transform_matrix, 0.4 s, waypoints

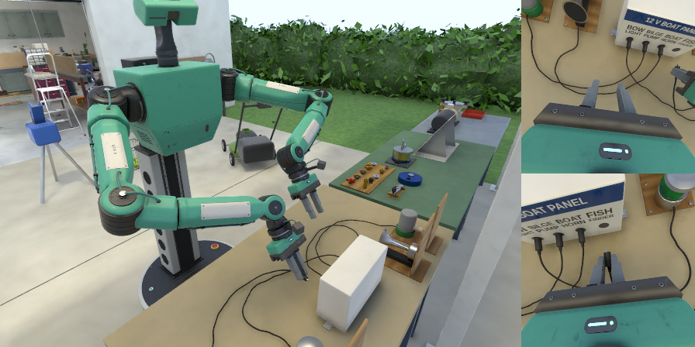R 713 -85 67, 55 1 -84, -1 -100 -1, 12. L 632 115 136, 55 0 -84, 0 -100 1, 34. Base. Camera 1044 -608 696, -60 66 -45, 75 66 -2
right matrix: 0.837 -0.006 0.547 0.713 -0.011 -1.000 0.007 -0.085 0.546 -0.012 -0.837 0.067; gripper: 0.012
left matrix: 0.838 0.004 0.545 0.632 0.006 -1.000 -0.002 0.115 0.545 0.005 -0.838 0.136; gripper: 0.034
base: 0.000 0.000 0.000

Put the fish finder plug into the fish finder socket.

right matrix: 0.833 -0.004 0.553 0.742 -0.010 -1.000 0.007 -0.085 0.553 -0.011 -0.833 0.058; gripper: 0.000
left matrix: 0.838 0.004 0.546 0.632 0.006 -1.000 -0.001 0.115 0.546 0.004 -0.838 0.136
